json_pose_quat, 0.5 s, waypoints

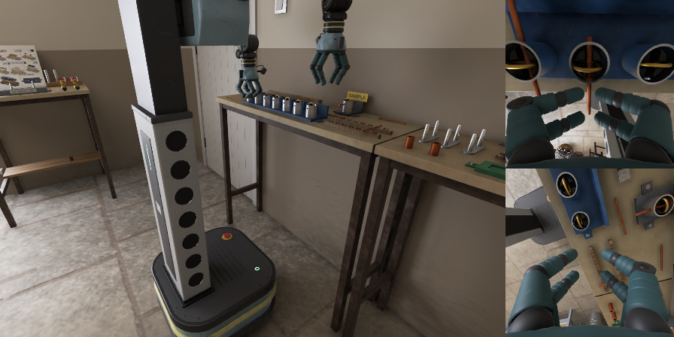R 384 -173 961, 0 1 -100, 94 -33 -1, 32, tips 19 -24 131, 19 24 131, -19 24 131, -19 -24 131. L 334 205 851, 0 0 -100, 0 -100 0, 12, tips 19 14 109, 19 -14 109, -19 -14 109, -19 14 109. Base. Camera -314 -755 1063, 51 74 -43, 82 -57 -1
{"right": {"position": [0.384, -0.173, 0.961], "rotation": [0.004, -0.815, -0.580, 0.000], "gripper": 0.032, "thumb": [0.019, -0.024, 0.131], "index": [0.019, 0.024, 0.131], "middle": [-0.019, 0.024, 0.131], "ring": [-0.019, -0.024, 0.131]}, "left": {"position": [0.334, 0.205, 0.851], "rotation": [0.001, 1.000, 0.000, 0.001], "gripper": 0.012, "thumb": [0.019, 0.014, 0.109], "index": [0.019, -0.014, 0.109], "middle": [-0.019, -0.014, 0.109], "ring": [-0.019, 0.014, 0.109]}, "base": [0.000, 0.000, 0.000]}

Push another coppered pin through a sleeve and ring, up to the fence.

{"right": {"index": [0.019, 0.023, 0.131], "middle": [-0.019, 0.024, 0.130]}, "left": {"position": [0.283, 0.209, 0.850], "gripper": 0.011, "index": [0.019, -0.013, 0.109], "middle": [-0.019, -0.013, 0.109]}}
